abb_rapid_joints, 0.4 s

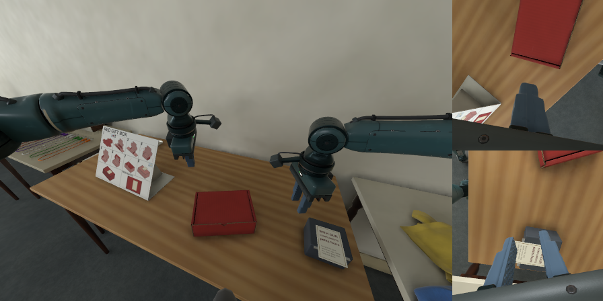R joints 117 51 -114 118 102 -79 -28, 397 -203 1040, 2 0 -100, 100 3 2, 30. L joints 108 31 -96 96 95 -86 -23, 503 107 1101, 21 0 -98, -98 -4 -21, 0. Torso joints 434. Base. Camera 119 0 1384, 85 0 -53, -1 -100 0
T_ROB_R: MoveAbsJ [116.9,50.7,-114.4,118.4,102.5,-79.2,-28.4], vmax, fine, tool0;
T_ROB_R: g_MoveTo 30.1;
T_ROB_L: MoveAbsJ [107.8,30.6,-96.3,96.0,94.6,-86.2,-22.8], vmax, fine, tool0;
T_ROB_L: g_MoveTo 0.0;
Set_torso [434.4];
Set_base [0.0,0.0,0.0];

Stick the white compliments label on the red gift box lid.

T_ROB_R: MoveAbsJ [116.9,50.7,-114.3,118.5,102.5,-79.3,-28.4], vmax, fine, tool0;
T_ROB_L: MoveAbsJ [107.9,30.6,-96.3,96.1,94.6,-86.2,-22.8], vmax, fine, tool0;
Set_base [-20.0,25.5,-3.3];
